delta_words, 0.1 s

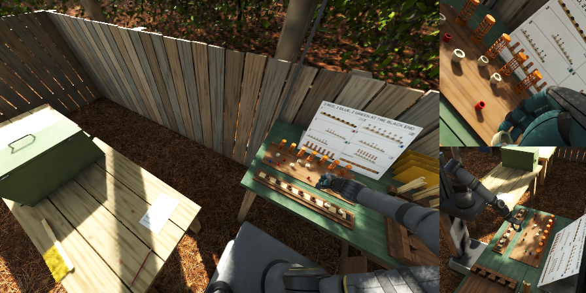R 480 649 299, 2 100 4, 47 -4 88, 11, tips 13 27 104, 20 50 105, 5 51 105. Base. Camera 725, 0 77 64, 100 0 0

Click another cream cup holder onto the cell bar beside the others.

R left 29 down 5 near 41 cw 2 close 11t502516494i498491497m500492496 B500500500
